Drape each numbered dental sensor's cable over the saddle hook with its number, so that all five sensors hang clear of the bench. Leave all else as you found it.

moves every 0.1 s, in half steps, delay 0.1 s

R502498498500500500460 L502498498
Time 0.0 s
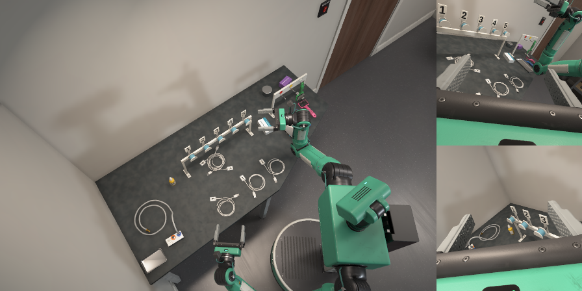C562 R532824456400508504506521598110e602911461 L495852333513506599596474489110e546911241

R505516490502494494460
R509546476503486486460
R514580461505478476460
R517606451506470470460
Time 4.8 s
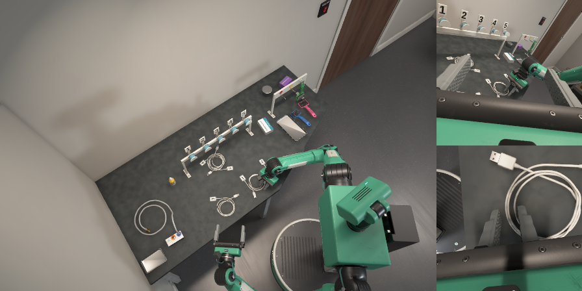C562 R544948413476594475429500570025e644919453 L495852332513506599596474489110e546911241

hold
R496506504502500500496
hold
R498506502502500502496
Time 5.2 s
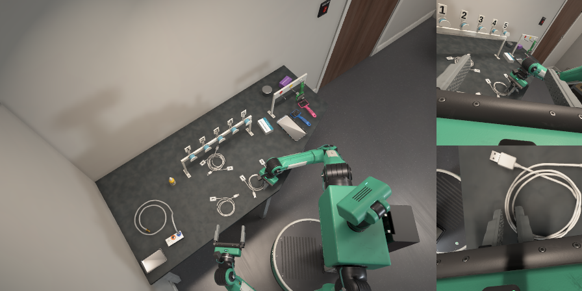C562 R544948413477594475429501570018e644919453 L495852333513506599596474489110e546911241

hold
R498506502500500500496
hold
R496506504502500502497
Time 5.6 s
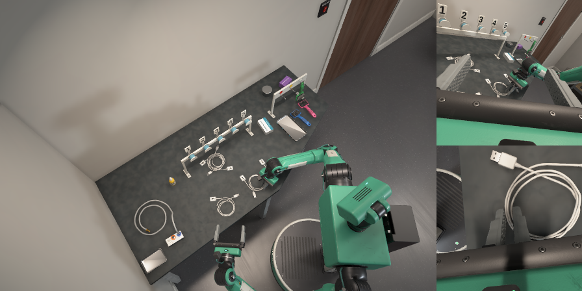C562 R544948413477594475429501570010e643919453 L495852332513506599596474489110e546911241

R498506502
R500506502502500502497
hold
R494490502
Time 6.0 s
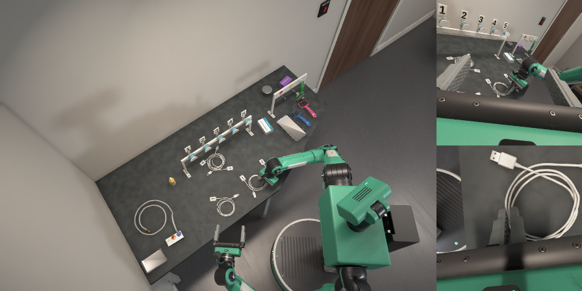C562 R544948413476594475429500570005e644919453 L495852332513506599596474489110e546911241

R486462503
R480432501500500500500
R480412499e443494519
R480402497e433486526
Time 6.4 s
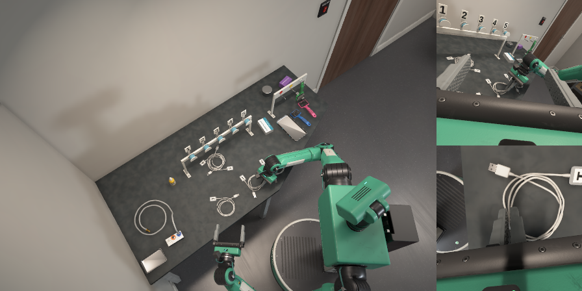C562 R540937413476594476429500570005e636917456 L495852333513507599596474489110e546911241

R480396499500500502500e427458550
R476390499502502502500e422426574
R474386501504504502500e420404580
R472380501504504504500e420394572
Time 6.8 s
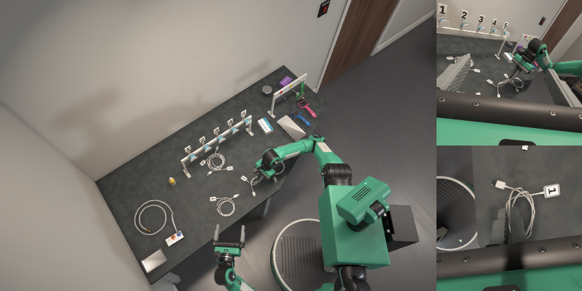C562 R535914414475594478430498571005e620904469 L495852333513507599596474490110e546911241

R470380500504504504500e421392560
R466384500504506504500e420398544
R458396502504506504500e417434516
R448410503504504504500e412464497
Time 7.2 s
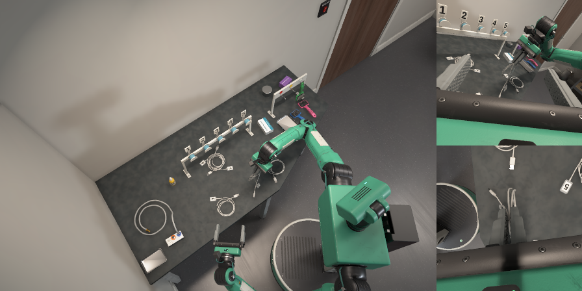C562 R529893414472594483433493574005e607887478 L495852333513507599596474489110e546911241

R434430503504504504500e415460492
R418450506506506504500e424446496
R404470507506506506500e429452490
R394482508508504506500e425470478
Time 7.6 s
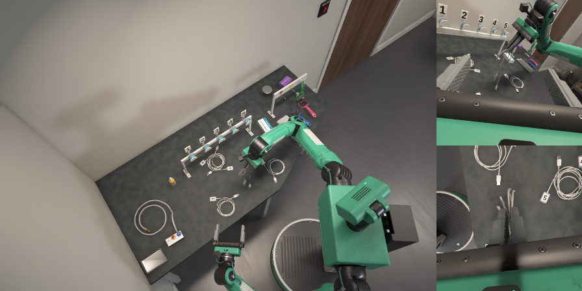C562 R511880416470594488436489576005e587874477 L495852333513507599596474489110e546911241

R384486508508504506500e420476470
R380488508508506506500e418486460
R380488508506506506500
R380488510508506506500
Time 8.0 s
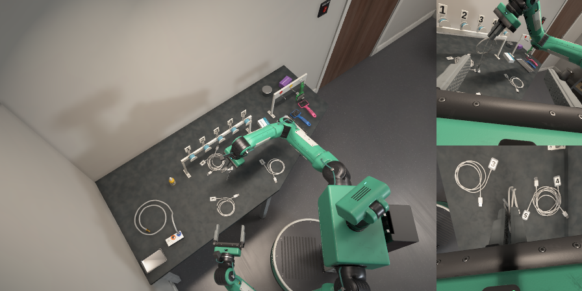C562 R486878418467594493439484578005e570871469 L495852333513507599596474490110e546911241

R383488514508506506500
R391490516508506506506
R401496517506504506500
R415502516
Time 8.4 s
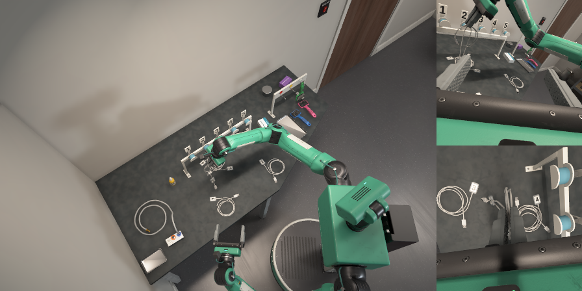C562 R465876421465594499442480579006e559868461 L495852333513507599596474489110e546911241

R431506516504502504500
R447508515
R461504514
R477504511
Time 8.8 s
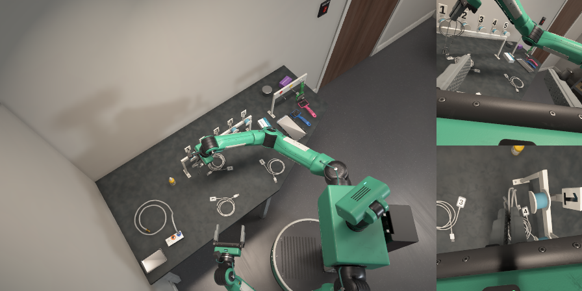C562 R450877425464593501443478579006e550864454 L495852333513507599596474489110e546911241

R490500505
hold
R502498498
hold
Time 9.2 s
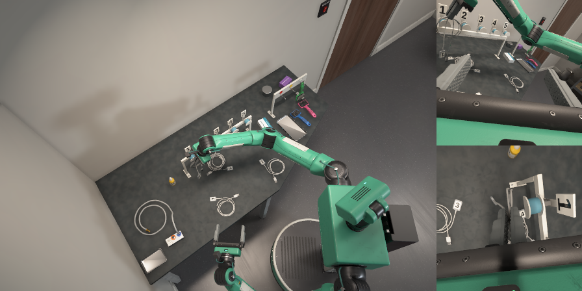C562 R449877426464593501443477579006e549864453 L495852333513507599596474489110e546911241

hold
hold
R504496498
hold
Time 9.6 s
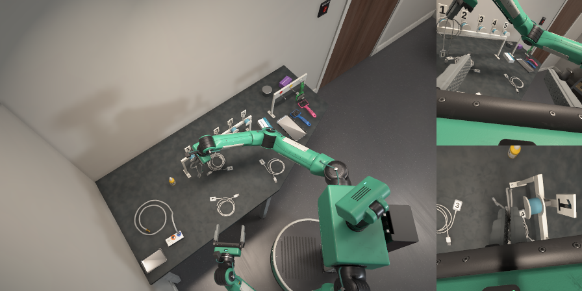C562 R449878425464593501443477579006e549864453 L495852333513507599596474489110e546911241

hold
R502496498
hold
hold
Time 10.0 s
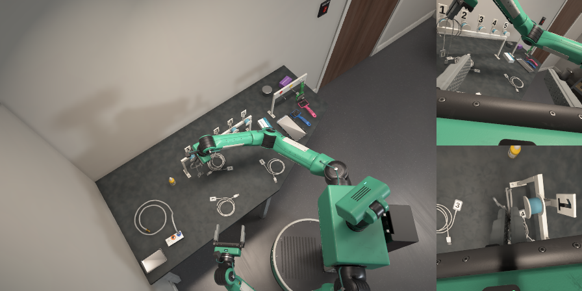C562 R449877425464593501443477579006e549864453 L495852333513507599596474489110e546911241

hold
hold
hold
hold
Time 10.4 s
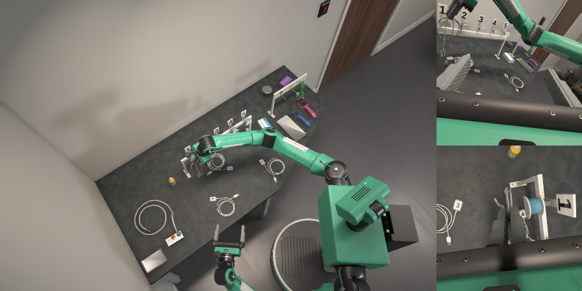C562 R449877425464593501443477579006e549864453 L495852333513507599596474489110e546911241

hold
hold
hold
hold
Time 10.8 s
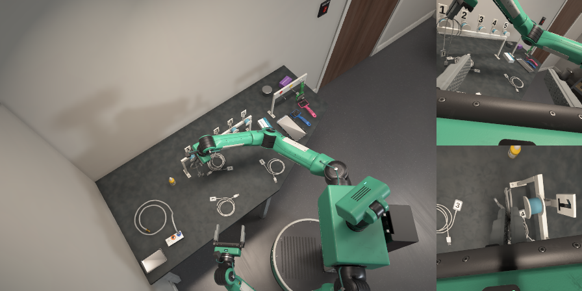C562 R449877425464593501443477579006e549864453 L495852333513507599596474489110e546911241

hold
hold
hold
hold
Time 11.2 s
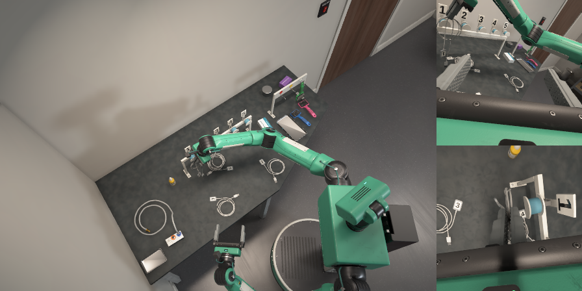C562 R449877425464593501443477579006e549864453 L495852333513507599596474489110e546911241

hold
hold
hold
R491498516
R480498533
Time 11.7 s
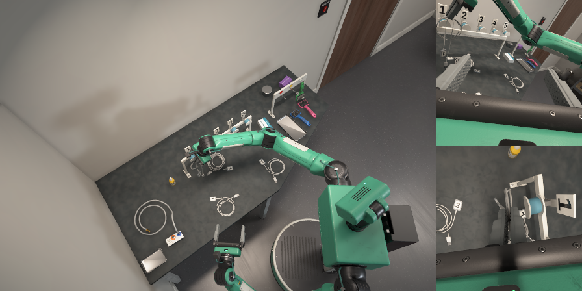C562 R448877427464593501443477579006e549864453 L495852333513507599596474489110e546911241

R476498539
R478498535
R480502531
R483508525
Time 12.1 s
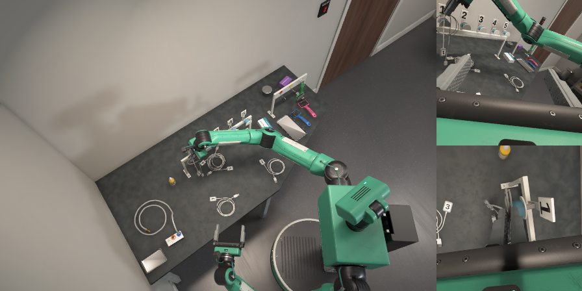C562 R442878434464593500443478579006e547861452 L495852333513507599596474489110e546911241

R487518515
R490522507
R486518495
R479510485
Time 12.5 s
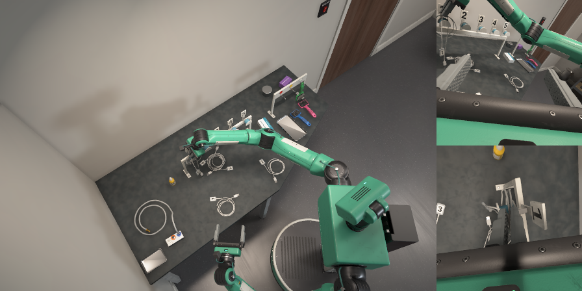C562 R440882437464593501443478579006e547862451 L495852333513507599596474489110e546911241

R481502483
R493500490
R514496507 L504498498
R533494522
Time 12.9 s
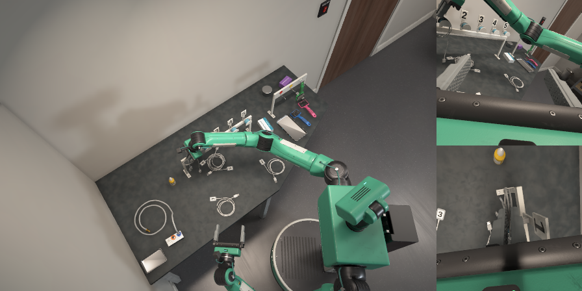C562 R437883435464593501443477579006e545861448 L495852333513506599596474489110e546911241

R544496530
R541500526
R518500509
R495498490
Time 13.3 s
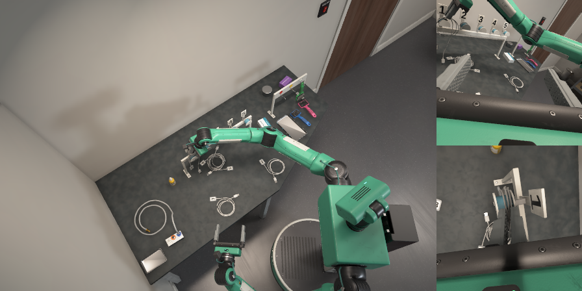C562 R444883440464593501443477579006e551863455 L495852333513507599596474490110e546911241

R477494475
R472494469
R483496479
hold
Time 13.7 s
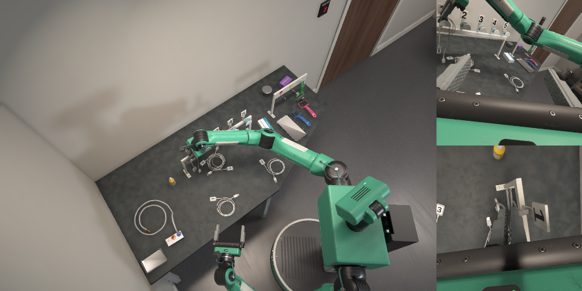C562 R439883435464593501443478579006e546862450 L495852333513506599596474489110e546911241

hold
hold
hold
hold
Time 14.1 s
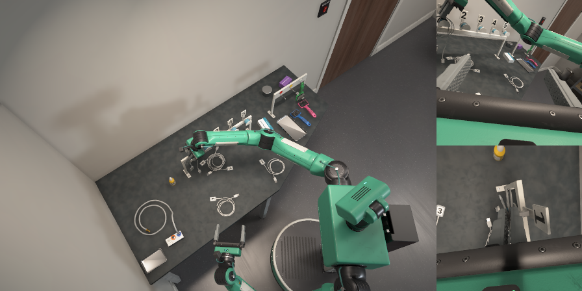C562 R439883436464593501443477579006e546862450 L495852333513507599596474489110e546911241

hold
hold
hold
hold
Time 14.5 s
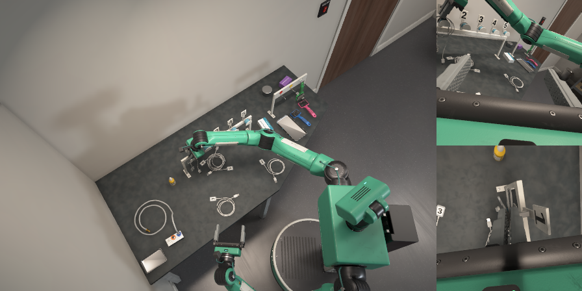C562 R439883436464593501443477579006e546862450 L495852333513507599596474489110e546911241

hold
hold
hold
hold
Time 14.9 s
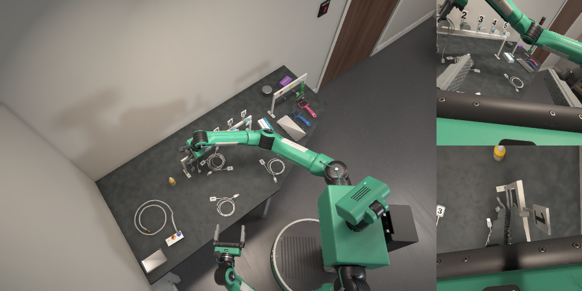C562 R439883436464593501443477579006e546862450 L495852333513507599596474489110e546911241

hold
hold
hold
hold
R502496498500500500510
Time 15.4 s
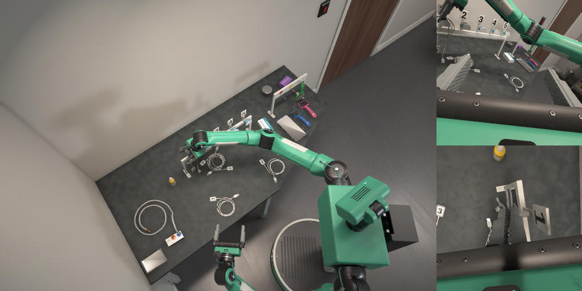C562 R439883436464593501443477579006e546862450 L495852333513507599596474489110e546911241

R502496498500500500508
hold
R508488492e494502492
R513472485e494500492
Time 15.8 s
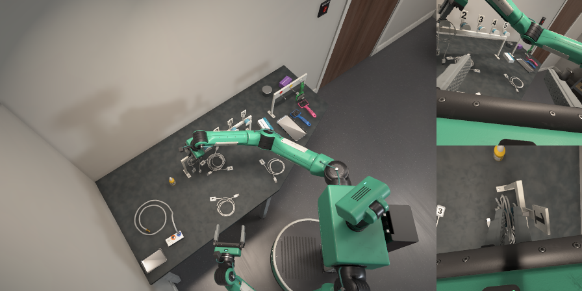C562 R439883436464593501443478579014e546862450 L495852333513507599596474489110e546911241

R527466471496504500500
R542466458494510500500
R562490463492512500500
R577520478490514501500
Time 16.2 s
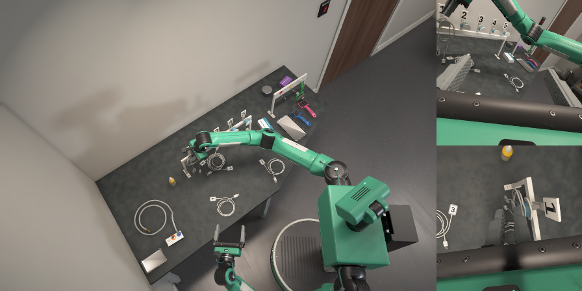C562 R445876429464593500447479582014e547863451 L495852333513506599596474489110e546911241

R590550503490516499500
R593566525490516499500
R594576535490516501500
R594578537488516501500
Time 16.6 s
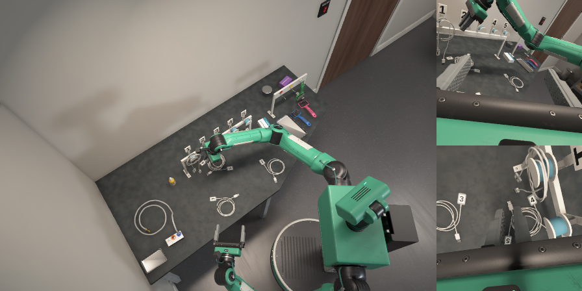C562 R466890432463593498458486590014e567874466 L495852333513507599596474489110e546911241

R594578537488516501500
R592578537490516501500
R586580534490516501500
R580582530490516503500
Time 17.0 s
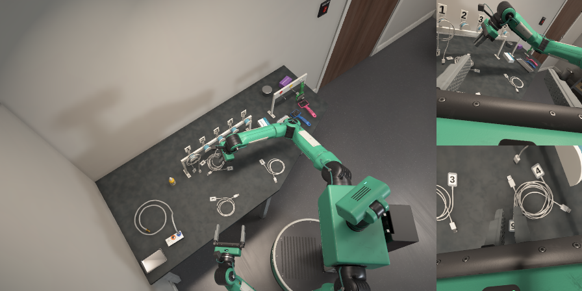C562 R485906440461592495470492595014e590877477 L495852333513507599596474489110e546911241

R573582526490516503500
R567584527490516503500
R557574523492514502500
R547560518494512502500
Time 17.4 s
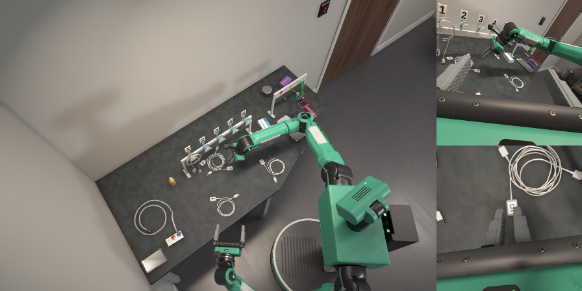C562 R498924446459591494481498598014e608873483 L495852333513507599596474489110e546911241

R530536508496508500500
R514514503
hold
hold
